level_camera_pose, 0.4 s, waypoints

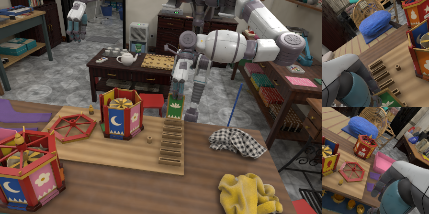R -395 350 1154, 0 100 0, -27 0 -96, 26, tips 22 35 153, 30 82 155, 6 81 154. L 118 510 902, 0 100 0, 10 0 100, 0, tips 21 -46 153, 30 -65 155, 6 -67 154. Camera 694, 5 54 84, 100 -8 0
R401587538500600500473500404026t500500500i500500500m500500500 L529627475500600500510500600000t500500500i500500500m500500500

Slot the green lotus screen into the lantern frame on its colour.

R401587538501600500472500404026t500499500 L518600473500600500524500597000t501485495i499511495m500504498
